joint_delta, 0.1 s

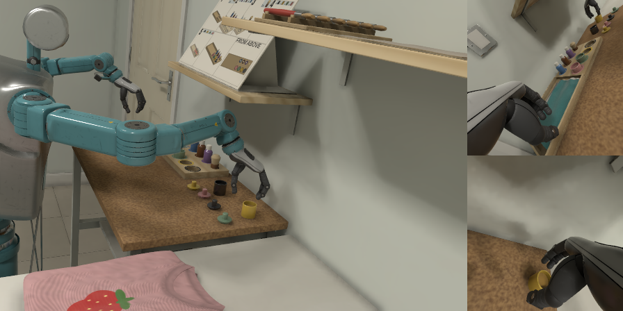R joints 106 55 -86 79 58 -76 62, 669 -429 67, -1 0 -100, 82 -57 -1, 57, tips 15 11 125, 22 83 126, 4 83 125. L joints 86 78 -57 122 84 -59 14, 527 288 122, 15 -9 -98, -85 49 -18, 23, tips 15 -28 124, 21 -65 125, 4 -66 125. Torso joints 170. Base. Camera 13 -1403 563, 49 81 -32, 87 -47 15

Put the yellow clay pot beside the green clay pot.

R502507497471507521470501t500500500i500500500m500499500 L500500500500501499500499t500500500i500500500m500499500 B500500500
